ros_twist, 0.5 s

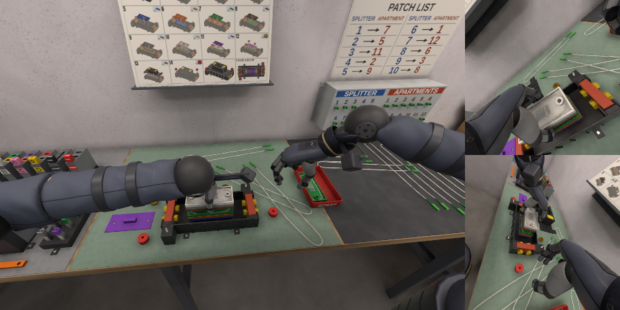R 407 -300 139, 0 0 -100, 70 71 1, 38, tips 15 21 124, 24 74 125, 6 74 125, -10 40 66, -22 39 60. L 474 -89 83, 0 0 -100, -97 26 0, 53, tips 15 -12 124, 24 -80 125, 6 -80 125, -10 -43 56, -22 -42 51. Base. Head -20 39. Camera 131 -30 516, 73 -27 -62, -35 -94 0

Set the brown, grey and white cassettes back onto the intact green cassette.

right_twist: {linear: {x: 0.000, y: 0.000, z: 0.000}, angular: {x: 0.00, y: 0.00, z: 0.00}}
right_gripper: {position: 0.038}
right_thumb: {thumb_x: 0.000, thumb_y: 0.000, thumb_z: 0.000}
right_index: {index_x: 0.000, index_y: 0.000, index_z: 0.000}
right_middle: {middle_x: 0.000, middle_y: 0.000, middle_z: 0.000}
right_ring: {ring_x: 0.000, ring_y: 0.000, ring_z: 0.000}
right_little: {little_x: 0.000, little_y: 0.000, little_z: 0.000}
left_twist: {linear: {x: -0.001, y: 0.000, z: -0.038}, angular: {x: 0.00, y: 0.00, z: 0.00}}
left_gripper: {position: 0.040}
left_thumb: {thumb_x: -0.001, thumb_y: 0.040, thumb_z: 0.006}
left_index: {index_x: 0.003, index_y: -0.021, index_z: 0.002}
left_middle: {middle_x: 0.001, middle_y: -0.022, middle_z: 0.004}
left_ring: {ring_x: 0.000, ring_y: 0.000, ring_z: 0.000}
left_little: {little_x: 0.000, little_y: 0.000, little_z: 0.000}
cmd_vel: {linear: {x: 0.000, y: 0.000}, angular: {z: 0.000}}
head: {pan: 0.00, tilt: 0.00}
